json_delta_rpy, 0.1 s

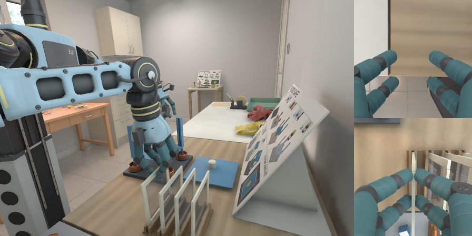R 426 -280 122, 10 11 -99, 88 -47 4, 0, tips 19 -6 130, 19 8 130, -19 7 131, -19 -7 130. L 457 194 130, 35 -18 -92, -47 -88 -1, 36, tips 19 26 131, 19 -26 131, -19 -26 131, -19 26 131. Base. Camera 459 -677 349, 4 96 -26, 100 -6 -6

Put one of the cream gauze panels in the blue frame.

{"right": {"position": {"x": 1.1, "y": 3.5, "z": 19.5}}}
